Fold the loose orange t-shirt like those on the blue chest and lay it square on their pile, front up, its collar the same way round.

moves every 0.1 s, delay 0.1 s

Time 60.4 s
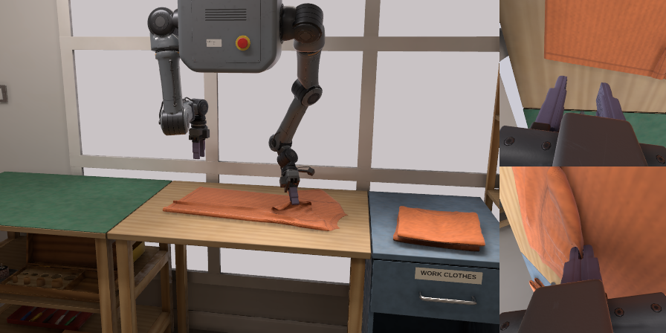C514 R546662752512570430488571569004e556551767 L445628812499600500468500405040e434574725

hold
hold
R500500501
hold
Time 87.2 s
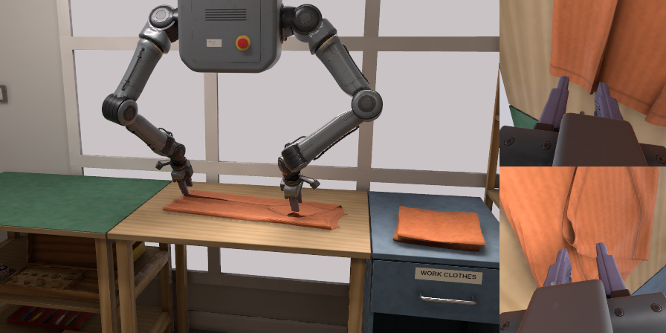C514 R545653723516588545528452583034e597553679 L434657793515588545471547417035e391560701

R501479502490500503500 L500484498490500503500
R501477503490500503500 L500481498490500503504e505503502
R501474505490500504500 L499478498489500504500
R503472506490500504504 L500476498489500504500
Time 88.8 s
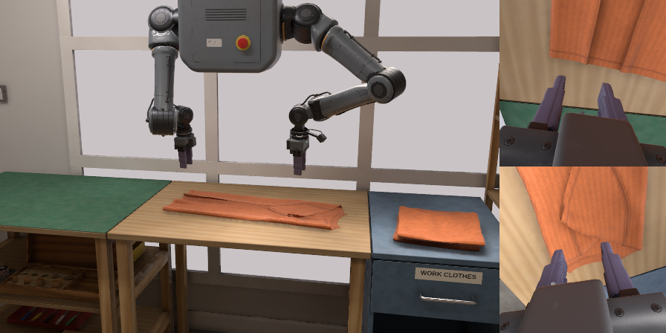C514 R547622730503600509532491594045e608537670 L434632791503600509468509406043e427570703

hold
Le500497491
hold
Le499497493
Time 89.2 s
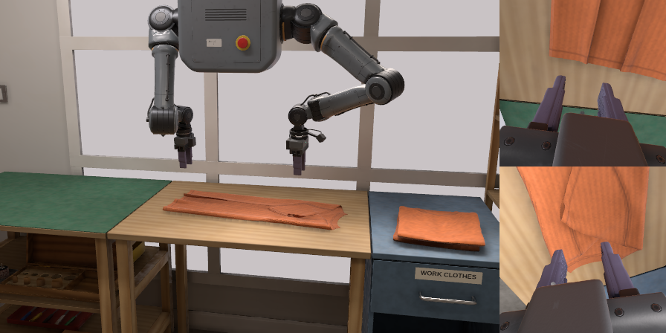C514 R547623730503600508532491594045e607538669 L434632791503600509468509406043e428569700

hold
Re509498511
Re515497519
Re515497521
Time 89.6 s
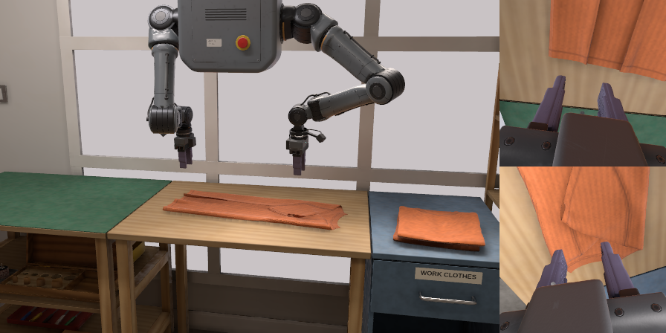C514 R547623729503600509532491594045e609537671 L434632791503600509468509406043e428568698

Re516499526
Re521497535
Re515497527
R498501497e515497528
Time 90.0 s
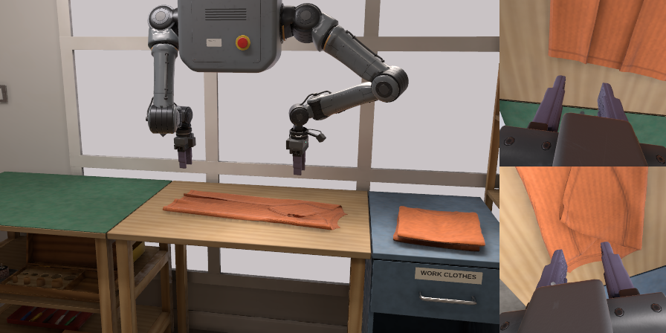C514 R548622730504600509532490594045e614536680 L434632792503600509468509406043e428568698

Re512497524
Re509497520
Re508498521
Re510496527
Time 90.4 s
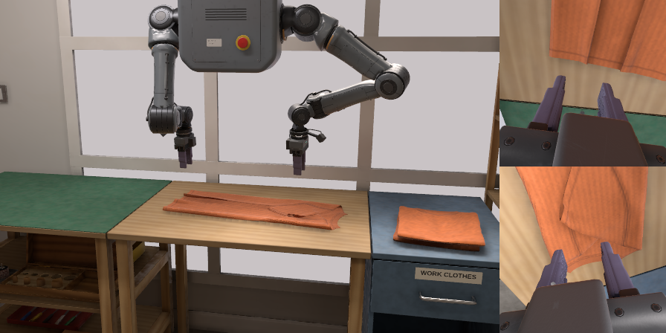C514 R547623730503600509532491594045e618535689 L434632791503600509468509406043e428568698

Re508496523
Re508496526
Re507495523
Re505496519
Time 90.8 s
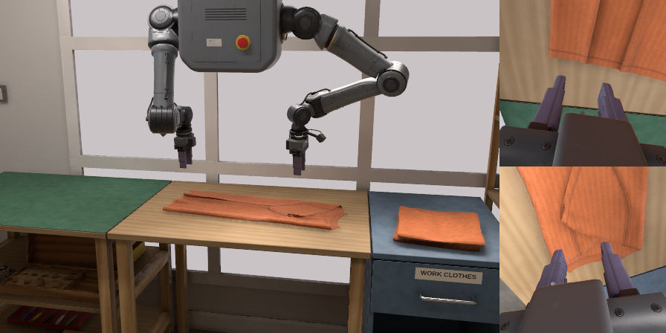C514 R547622730503600509532490594045e621534700 L434632791503600509468509406043e428568698

Re506494525
Re507493535
Re508491544
Re509489553
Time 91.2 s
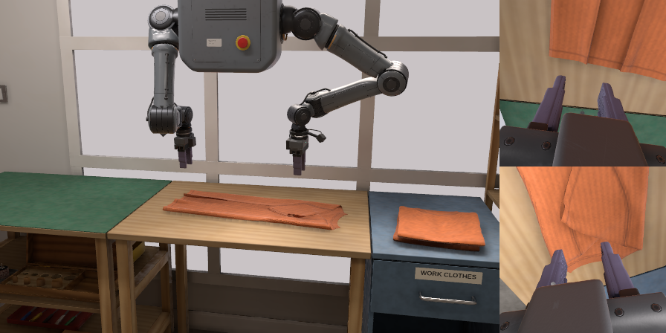C514 R547623730503600509532491594045e621534701 L434632791503600509468509406043e428568698

Re509488558
Re509488557
Re509488557
Re509488556
R500499501e509490555 L500499500500500500503
R500490504498500501500e506477616 L500491500498500501500
R507479510495500501500e501474608 L500481501495500502500e508503505
R516473509492500500500 L500479500494500502500e507503507
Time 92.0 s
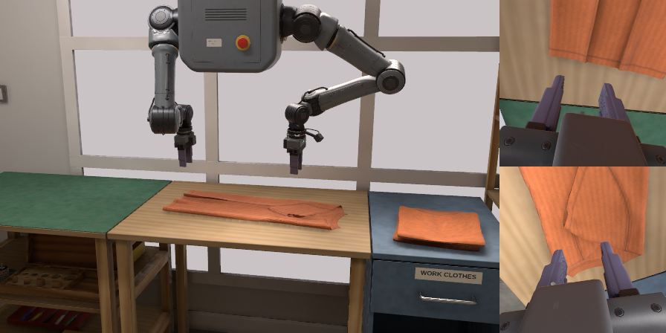C514 R543621731499600509533492594045e622533712 L434629791502600507468507406046e429568698

R522473508492500498500 L501485499495500501500
R518481507494500497500 L500490500497500501500
R506493502
hold
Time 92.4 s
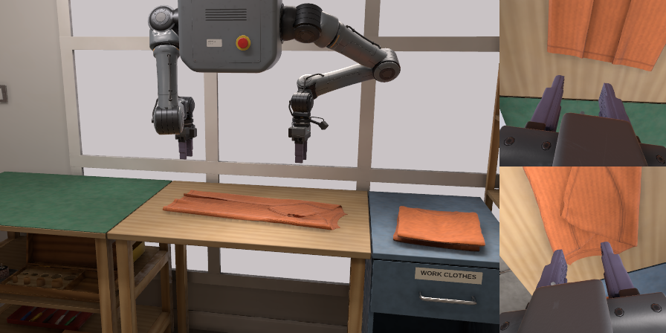C514 R549613734500600501532499595045e622525735 L434623791500600500468500405046e432569701

hold
hold
R499501501
R496501505501501501500
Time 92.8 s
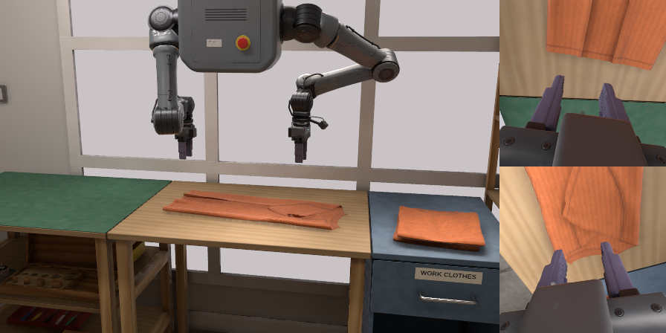C514 R549613734500600500532499595045e621525736 L434623791500600500468500405046e432569701

R490502513503503502500
R483503523506505503500e494510503
R475503533509506505500e491514503
R468502541510509507500e488517505
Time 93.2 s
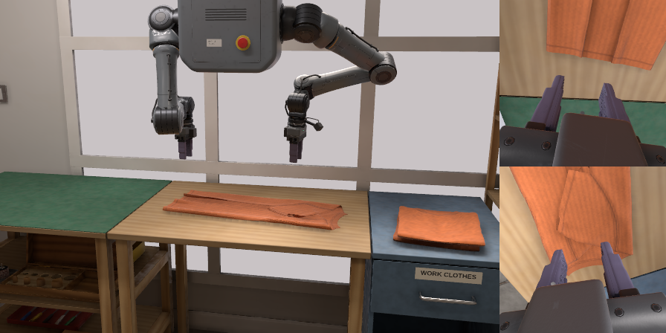C514 R543614741497600507538495593045e619528737 L434623791500600500468500405046e432569701

R461500551512512508500e484521507
R456496558513515510500e480524506
R453492563514518512500e478526504 L500500500
R454486568514522513500e474529503
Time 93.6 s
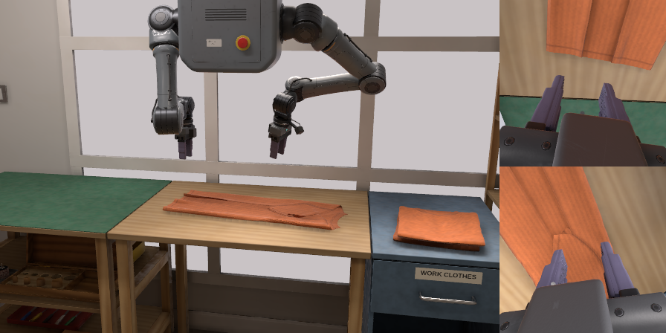C514 R525613764487596526557485581045e612537740 L434623791500600500468500405046e432569701

R457481571513526514500e470531501
R464478572511529514500e467532498
R475477570508533515500e464531494
R487478566505536516500e463529492
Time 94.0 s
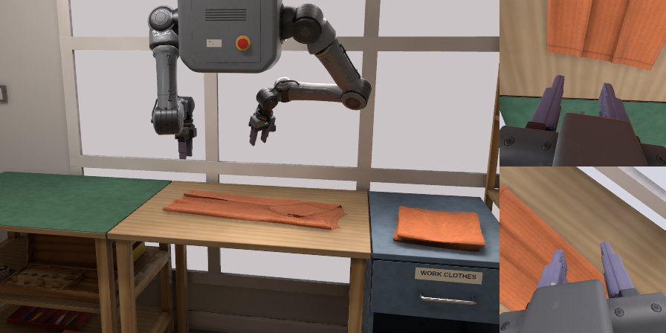C514 R507605795484586548587489549045e598551740 L434623791500600500468500405046e432569701

R500484559502538515500e462527490
R512492550498539514500e462525487
R522502537494540514500e463521485
R529513524491540513500e464517484
